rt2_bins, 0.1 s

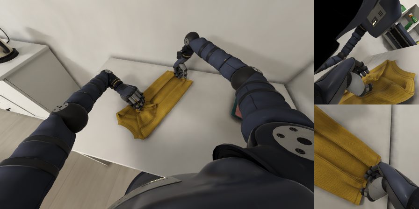R 596 -391 28, -41 -23 -88, 77 43 -47, 28, tips 15 25 124, 21 69 125, 4 69 125, -13 67 121, -28 69 109. L 464 -57 44, -54 -34 -77, 65 40 -64, 28, tips 15 -25 124, 21 -69 125, 4 -68 125, -12 -65 121, -28 -69 110. Base. Head -22 54. Camera 118 -27 535, 54 -22 -81, -37 -93 0

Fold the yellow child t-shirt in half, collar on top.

0 128 128 128 128 128 128 184 128 128 128 128 128 128 128 128 128 128 128 128 128 128 128 128 128 128 128 128 128 185 128 128 128 128 128 128 128 128 128 128 128 128 128 128 128 128 128 128 128 128
